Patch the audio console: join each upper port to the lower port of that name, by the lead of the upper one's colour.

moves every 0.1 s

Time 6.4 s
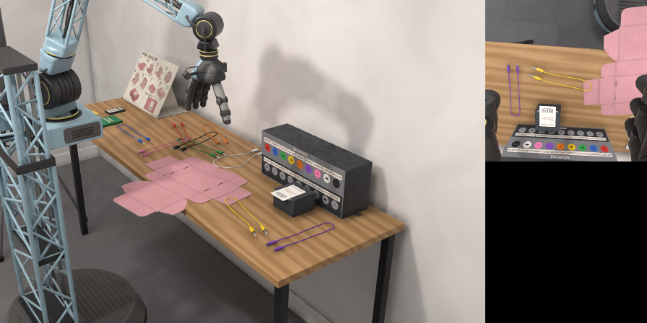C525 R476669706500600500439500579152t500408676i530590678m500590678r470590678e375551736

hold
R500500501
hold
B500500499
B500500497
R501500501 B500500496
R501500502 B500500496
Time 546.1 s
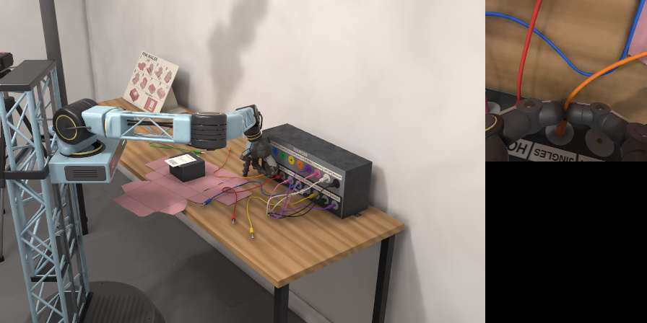C525 R528771794530595505434517573000t500487657i530610669m500509659r470610669e476677683

Ri500496503r500494504
Ri500498501r500494503
hold
hold
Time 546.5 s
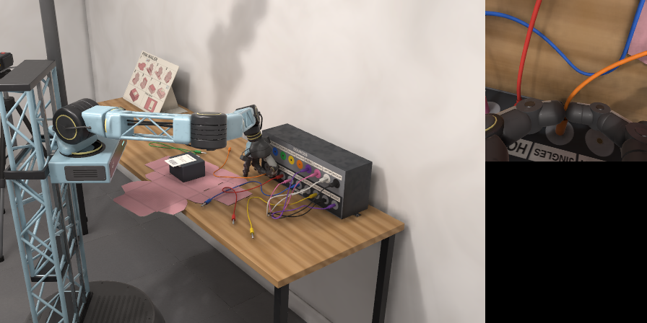C525 R528771794530595506434517573000t500487657i530609670m500509659r470603673e476677683

R505501506i500496502r500496502
Ri500494503r500495502
R506500507
Ri500493504r500496502
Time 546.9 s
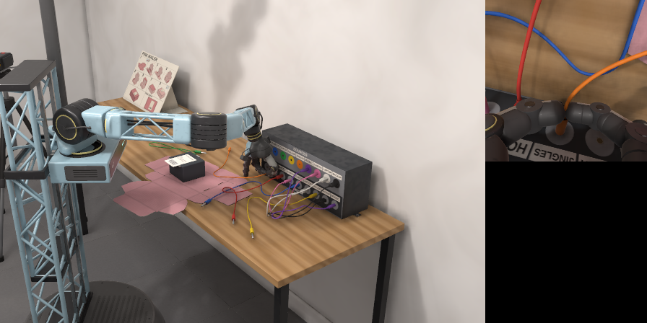C525 R528771794530595506434516573000t500487657i530606671m500509659r470597675e476677683

Ri500492504
R506501507
hold
Ri500492504r500499500
hold
R504501506
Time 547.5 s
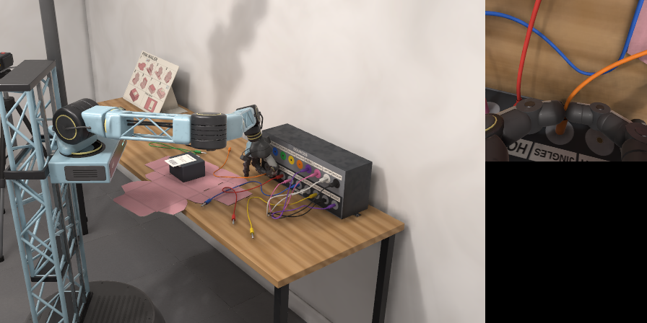C525 R528771794530595506434516574000t500487657i530603672m500509659r470594677e476677683

R502500504i500494503
R500500503t500512492i500501500m500480486r500508496
R499500502t500500498i500506497m500497496r500520489
R499501502t500492500i500519487m500510500r500521488
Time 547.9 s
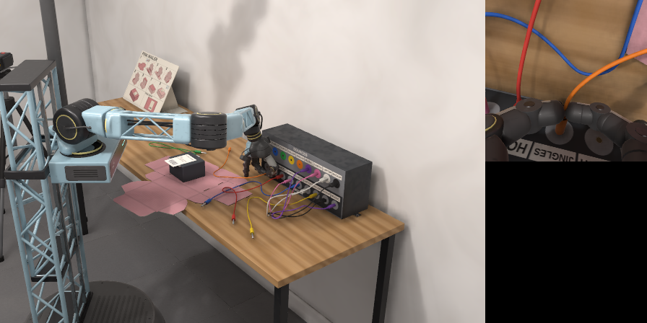C525 R528771794530595506434516574000t500486657i530602673m500509659r470598675e476676682

Rt500491501i500519487m500513501r500516490
Rt500491502i500517487m500514502r500514489
R499499500t500493501m500506501
Rt500498500r500507494
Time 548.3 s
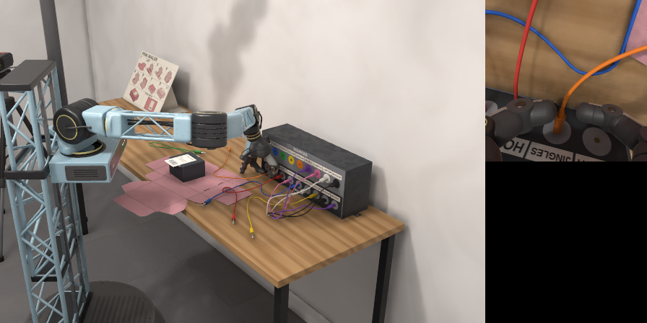C525 R528771794530595505434517573022t500477658i530624658m500522660r470622660e476676683

R498498499i500501499m500499500
R498497498t500501500
R498496498
hold
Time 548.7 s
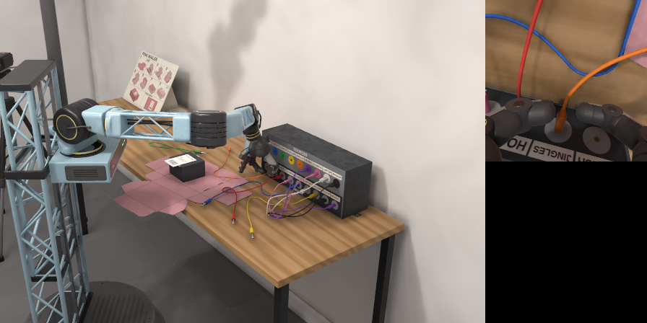C525 R527770794530595505434517573021t500476657i530625657m500521660r470624657e476675682

hold
Rt500501500
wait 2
R499497499e500501500
R497494499e499500497
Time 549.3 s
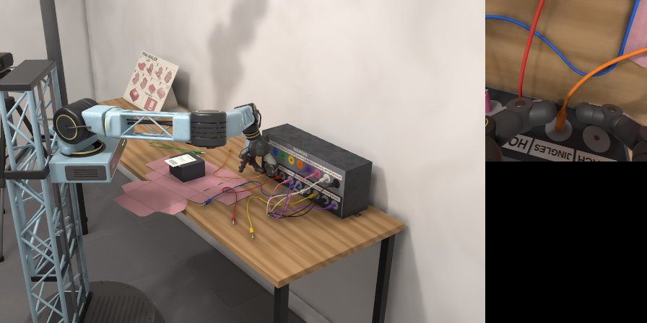C525 R527769793530595505434517573020t500477658i530625657m500521660r470624657e476675682

R493489498e498493497
R489485498e497490496
R482479500e496487494
R476477502t500499500m500501500e496485495
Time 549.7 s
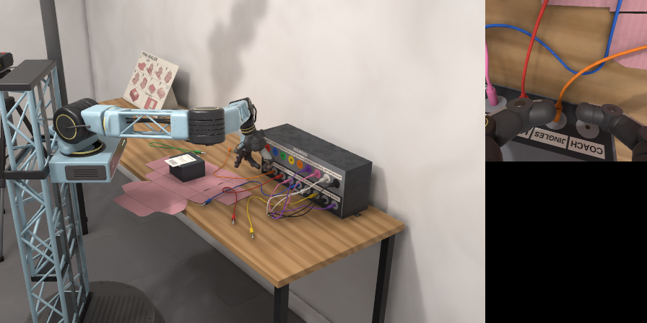C525 R523764793530595505434517573020t500477658i530625657m500521660r470624657e475672680

R470478509501498501500e498487500
R467483517502495502500e500493503
R466488526503492503500e502497505
R466493532504489505500e504504508
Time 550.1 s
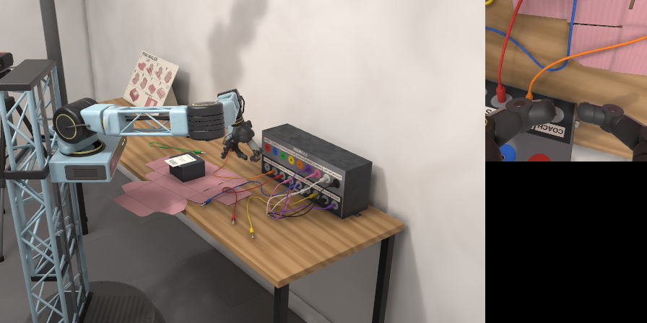C525 R509756799528595510429514569022t500476658i530625657m500522660r470624657e474668680

R467496539506486507500e507512514
R469499543506485508500e509516517
R471501546506485507500e510516521
R473502547505485506500e511518527
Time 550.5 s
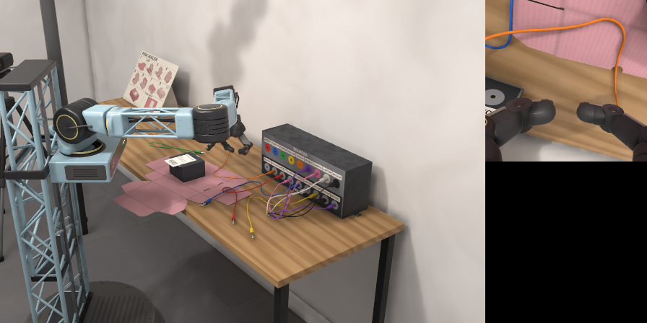C525 R495755819515596523414501552022t500476658i530625657m500522660r470624657e478673688

R478502548504485505500e512518533
R483504550503485504500e512516539
R490507552502486503500e511512544
R493508554501486501500e510511548
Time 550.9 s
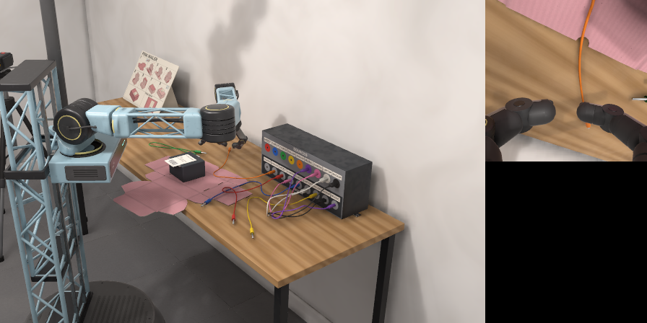C525 R488758840504596527406495533022t500476658i530625657m500522660r470624657e483679704

R495506554501487500500e508510550
R495506553501487500500e506510549
R496507547501488500500e504512545
R496505540501490500500e503509539
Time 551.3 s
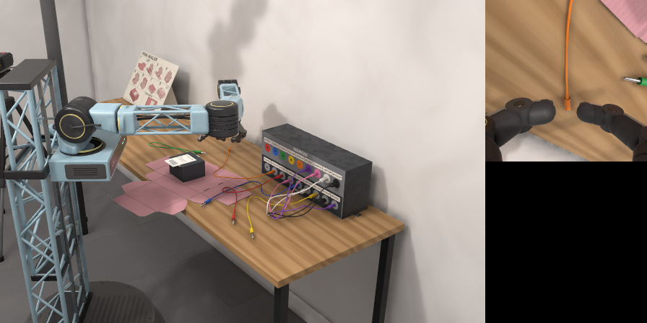C525 R486760861498596528401494515022t500476658i530625657m500522660r470624657e485683724

R497505528500493499500e501508528
R498504518500496499500
R500499509
R499500502501499500500
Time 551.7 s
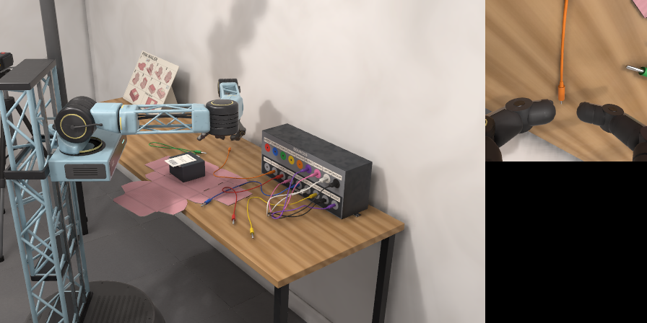C525 R485761868498596527401495510022t500476658i530625657m500522660r470624657e485685734

hold
hold
R500503502
R501508506
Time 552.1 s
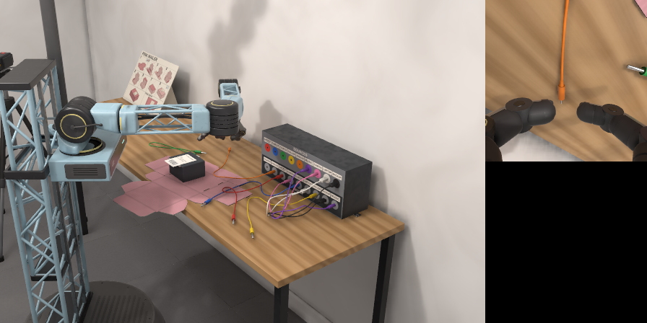C525 R485762868497596528401495509022t500476658i530625657m500522660r470624657e485685733

R502515510500499500500
R503519512e499511513
R502523512e499515513
R502524510500499500500e498516511
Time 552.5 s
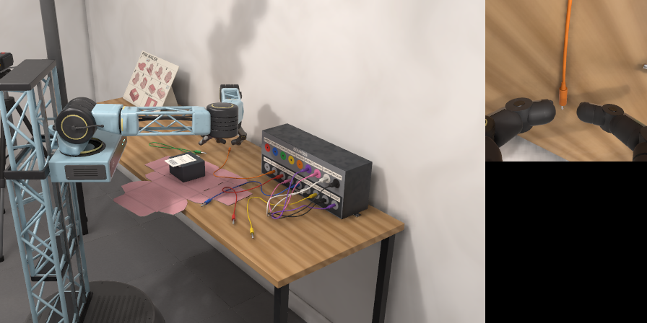C525 R486769872497596528401494508022t500476658i530625657m500522660r470624657e485689738

R501522505e499513507
R501518502e499509503
R499517500e499511500
R500511500
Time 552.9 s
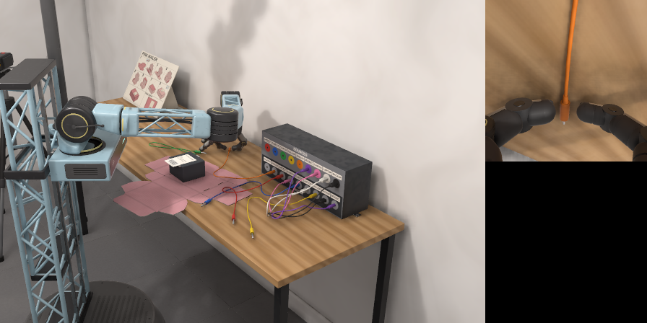C525 R486778874496596528400494507022t500476658i530625656m500522660r470624657e484694740

R500508499
R500506500
R500504501
Ri500495505
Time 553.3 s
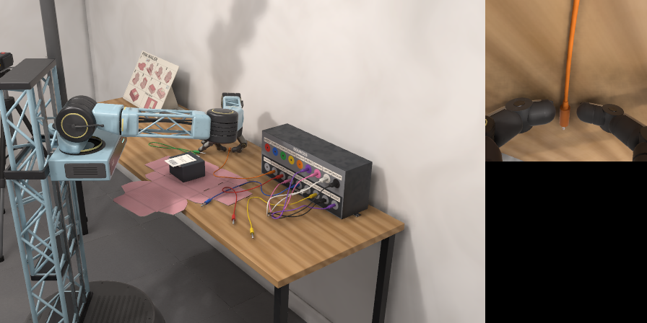C525 R486779874495596528401493507022t500476658i530629652m500522660r470624657e484696741

hold
Ri500494506
Ri500492507
Ri500492507
R500501500500501498500m500499500
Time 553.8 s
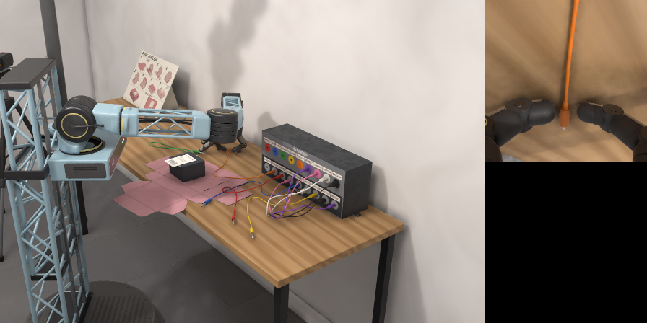C525 R486779874495596528401493507022t500477657i530626656m500522660r470624657e484696741

R500501501500502498500t500503501i500498502m500496500
Rt500504501m500495500
R499502501t500505500i500500501m500495500
R499502500500501498500t500504500m500495500
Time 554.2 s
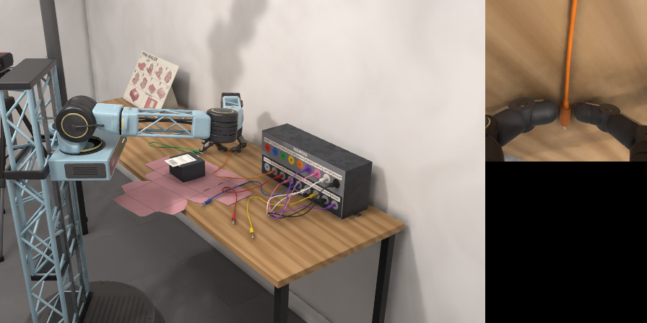C525 R486779874496596528401493509015t500480658i530626656m500518660r470624657e484695741

Rt500503500i500499501m500495500
Rt500503500m500495500
Rt500503500m500495500
Rt500504500m500495500
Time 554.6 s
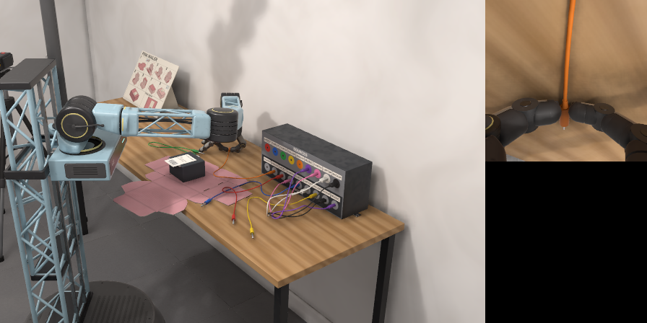C525 R486779874497596527401494510007t500483658i530626656m500513661r470624657e484695741

Rt500501499m500496498
R500502500t500501498i500497503m500495496r500496503
Rt500503498i500495504m500493496r500494505
Ri500494505m500494497r500493506
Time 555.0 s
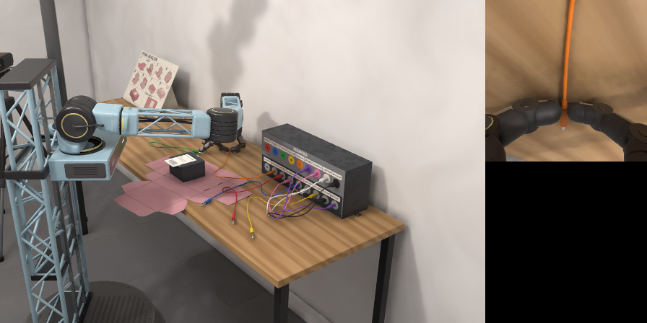C525 R486779874496596527401493510005t500483657i530626656m500511660r470621660e484695741

R500500500m500495498r500495504
R500498500i500493506r500496503
R500494500
R500490499i500493506e501494497
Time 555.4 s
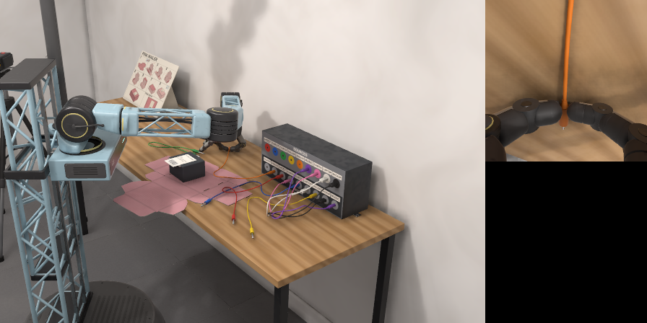C525 R486778874496596527401493510004t500483658i530623659m500511660r470616664e484694741

R501484499i500493506e501493497
R500479500i500494504r500499501e501489497
R500478501i500495504r500497503e500488499
R499484500i500496503r500495504
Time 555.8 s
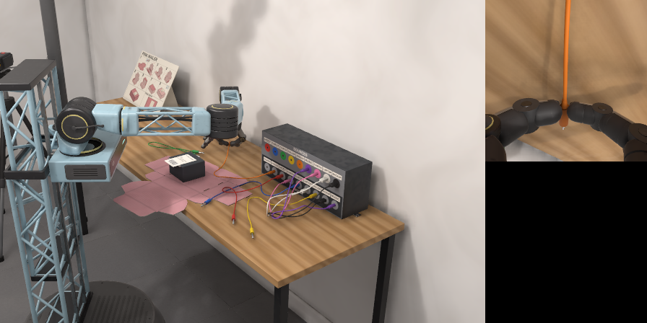C525 R486771874498596528401495510004t500483658i530614665m500511660r470615665e484691741

R500490500i500495503r500496503
R500497499i500496502r500501499
R500498500i500497502r500500499
hold
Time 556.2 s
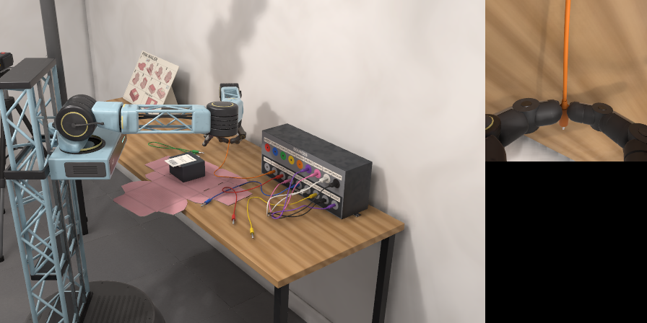C525 R486768874498596528401495510004t500483658i530610668m500511660r470613667e484689740

Ri500498501r500497502
R500503500r500497502
R500507500
R500513500
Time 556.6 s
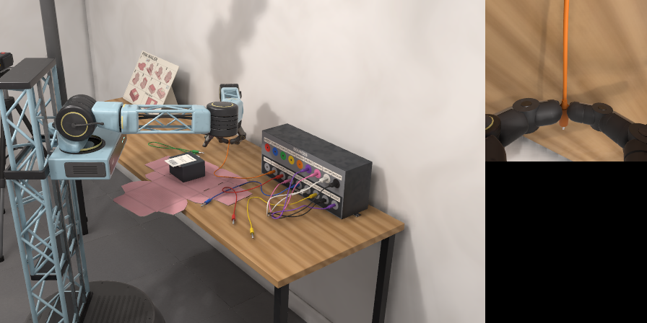C525 R486770874498596528401495510004t500483658i530608669m500511660r470609668e484689741

R500519500e499513500
R500521500t500501500m500498499
R500519500t500499500m500500501r500501500
R500512500m500501500
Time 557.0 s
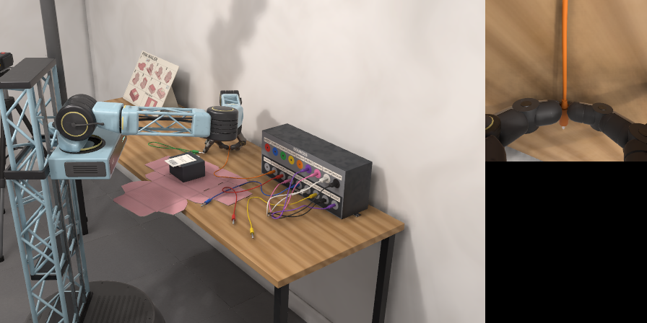C525 R486777874498596528401495510005t500483658i530608669m500511661r470609669e484694741

R500507499
Rt500498500m500502500r500499500
R499504500t500498500m500503500
Rt500494500i500499501m500506500r500502498
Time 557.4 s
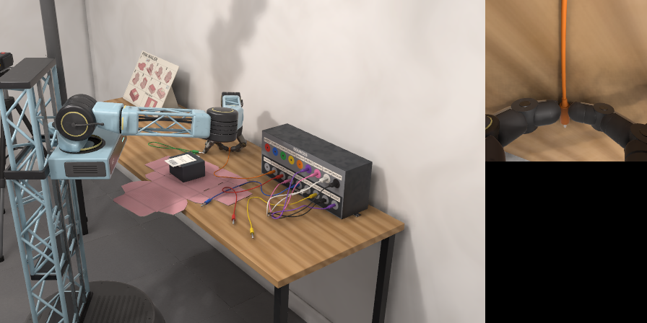C525 R487778874496596527401493510008t500481658i530610668m500513661r470609669e484695741

Rt500493500i500507496m500509500r500509494
Rt500495500i500510493r500512492
Rt500498500i500511492m500504500r500511492
Ri500509492r500507494
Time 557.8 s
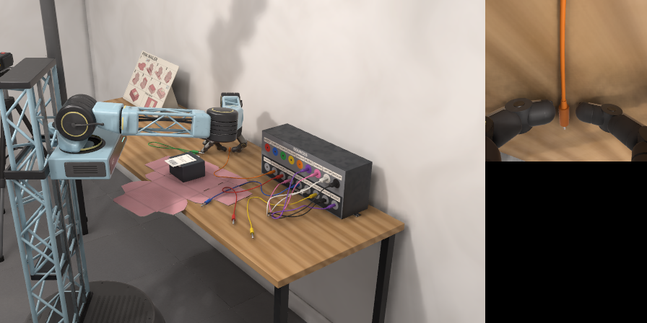C525 R486779874497596527401494510022t500476657i530620661m500521661r470620661e484695741

Ri500507494r500504496
Ri500502498r500502498
Rt500501501r500505496
Ri500500499r500503497
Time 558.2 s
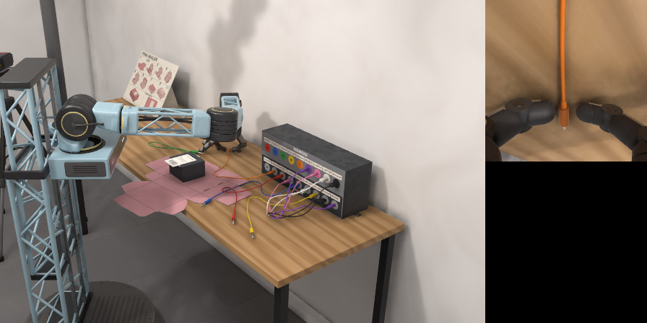C525 R486779874498596528401495510022t500476658i530625657m500521661r470621660e484694741

Rt500502501m500498500r500503497
R500501499501500501500t500505500m500494499
R501501499501500503500i500501500
R501501499500500504500t500504500m500495500
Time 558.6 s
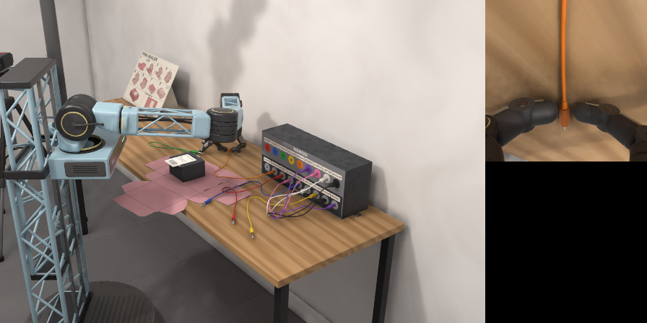C525 R487779874496596528401493510014t500480658i530625656m500517660r470624657e484695741

R501502499500500504500t500503500m500495500
Rt500503500m500495500
Rm500495500
R499502500t500503501m500499500
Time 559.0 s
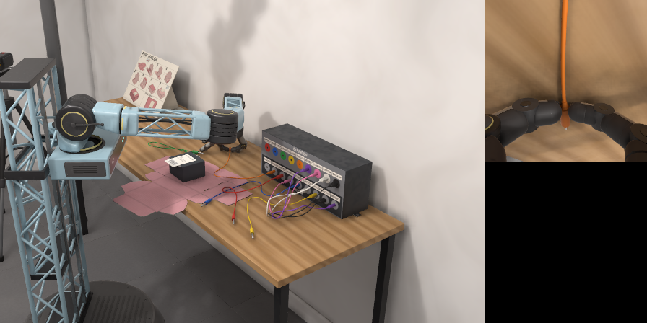C525 R487779874493596528401490510006t500483657i530624657m500512660r470624657e484696740

Rt500500499m500497498
Rt500501499i500498501m500495497r500496503
Rt500502499i500497503m500494497r500494505
R499502500i500497503r500494505
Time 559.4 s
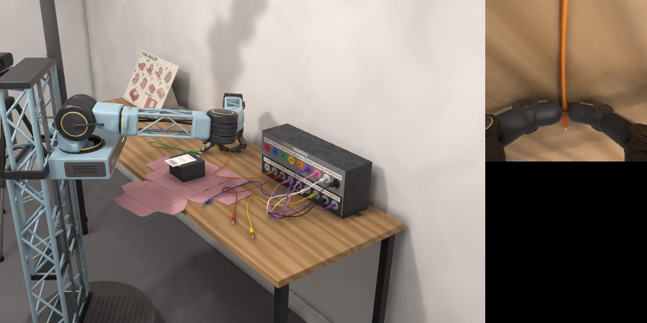C525 R487779874493596528401490510005t500483657i530620661m500512660r470621660e484696740

Rr500495504
Rr500496503
R499501500
R499499500
R499496500
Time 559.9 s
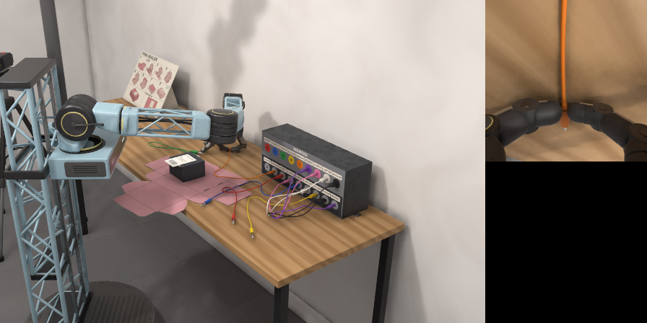C525 R487779874493596528401490510005t500483657i530620661m500511660r470616664e484696740

R500491500i500499501r500499501e500500498
R500486500t500503499i500498502m500494498r500497502
R500483500t500504498i500495504m500494497r500493505
R500479500i500494505m500493496r500492505
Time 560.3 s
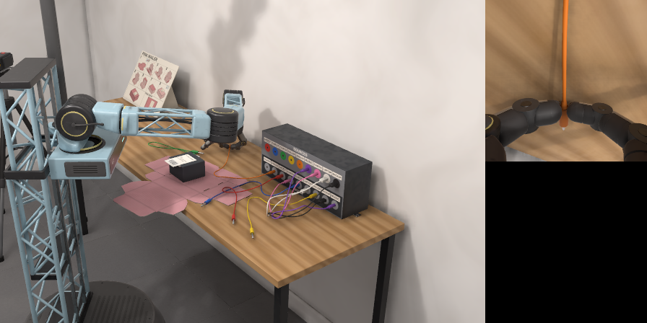C525 R487774874493596528401490510005t500483658i530618663m500511660r470613666e484694740

R500481500t500505498i500493505m500492496r500492505
R500486500i500494505r500492505
R500493500i500495503r500492505e500501498
Ri500498501r500492504e500503499
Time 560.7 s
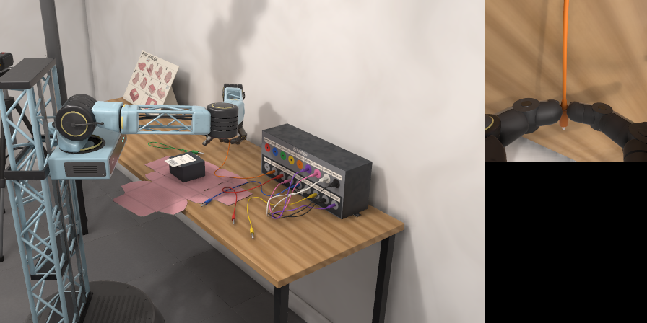C525 R487768874493596528401490510004t500483658i530609669m500511660r470603672e484691740

Ri500497501r500493503
Ri500494503r500495502
Ri500494504r500497502
Ri500492504r500498501
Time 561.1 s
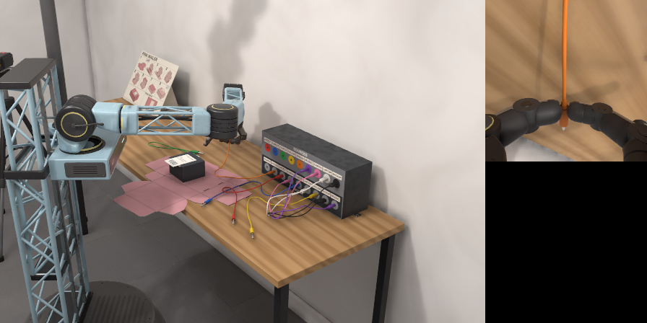C525 R487768874493596528401490510004t500483658i530604672m500511660r470596675e484691740

R499497497
R498492494500501500500t500505497i500498501
R498486489i500497501
R497481484500502500500
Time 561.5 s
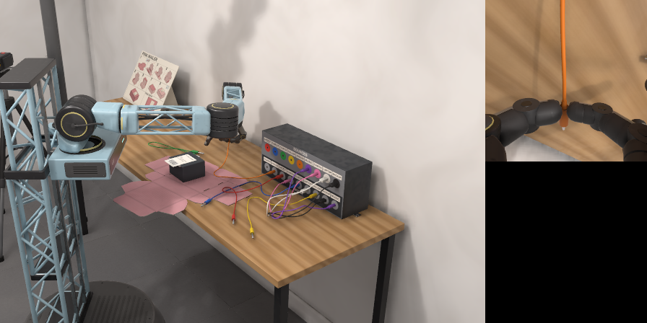C525 R486766872493596528401490510004t500483658i530599675m500511660r470595676e485689737

R496474479500503501500e502485477
R495467475500503501500i500498501e501484473
R495465471500504500500t500506497m500491495e500483470
R495463469500504500500m500489494e499479469
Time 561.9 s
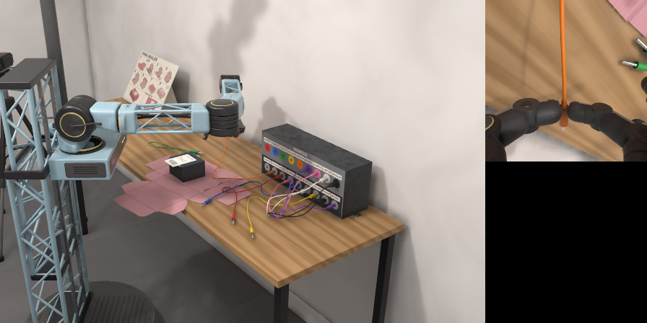C525 R485753862495596529402490515004t500483658i530595676m500511660r470595676e485682726

R494467466500505501500t500508496m500488493e497479466
R496468463499505501500t500509495m500486492e496480463
R497470458499507501500t500510494m500484490e494481459
R498472454499508500500t500511494m500483489e492481455
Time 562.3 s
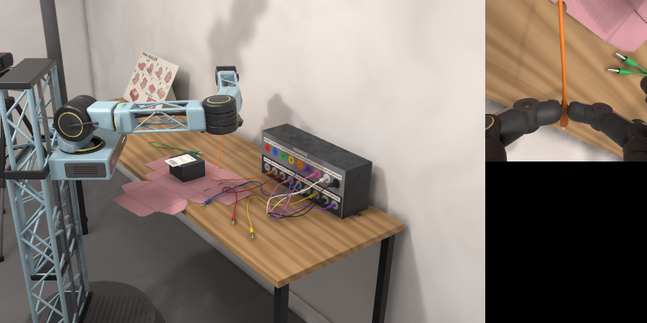C525 R483740847497595530403490523004t500484658i530595676m500511661r470595676e484673711

R499478450500510500500e489486452
R500480447500510501500e486486449
R500481445499511501500e483485447
R500481445499511501500e480484448
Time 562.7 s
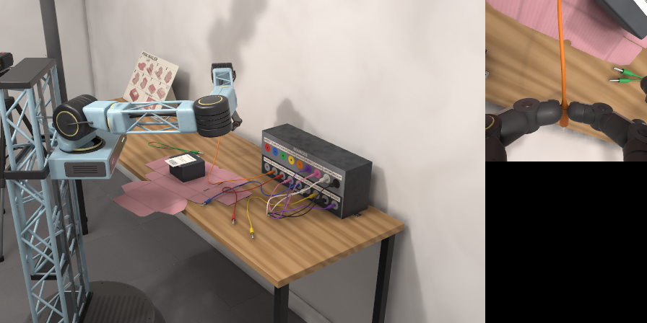C525 R483731825501595530408490537004t500484658i530595676m500511661r470595676e478667690

R500481445499511501500e477486447
R501481444499511501500e475487450
R501482444499511501500e472488449
R501482446500511500500e469489450
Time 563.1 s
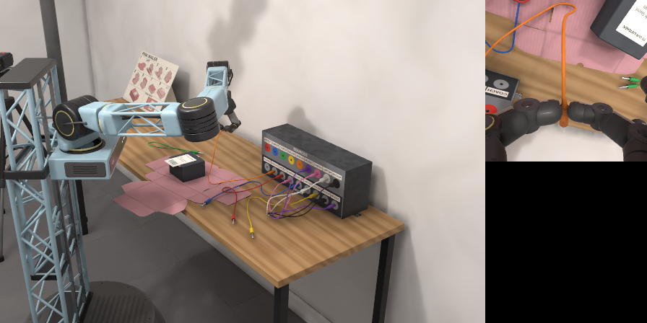C525 R483725805505596529414490549004t500484658i530595676m500511661r470595676e468662668

R502483446500511500500e467491452
R504486446499511501500e467493456
R508491446499511501500e466496459
R511497447499511500500e466500461
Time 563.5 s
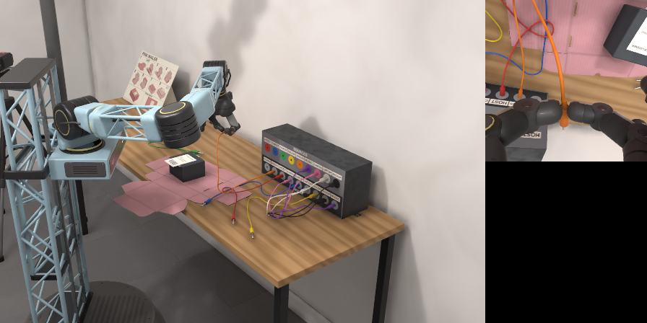C525 R485718783510595528423489562004t500484658i530595676m500511661r470595676e454660649

R515503448499510500500t500510494i500499500m500484490r500499500e467505463
R519509449499510501500t500508495m500487492e469508467
R523514450500510501500t500505497i500499500m500491495r500499501e471511472
R525515451500510500500m500492495e472511474
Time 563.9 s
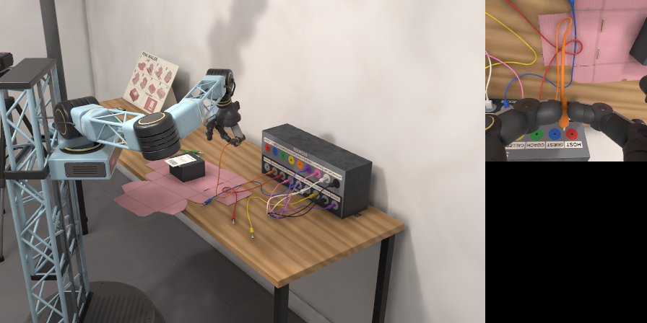C525 R493721759513596526434489574004t500484658i530594677m500511661r470594676e441663634

R527516456499508499500e478511480
R529517464498507499500t500506496i500501500m500490494e487510488
R534518476497505499500t500507495m500488493r500501499e500509498
R539518486497502499500t500508495m500487492e511505508
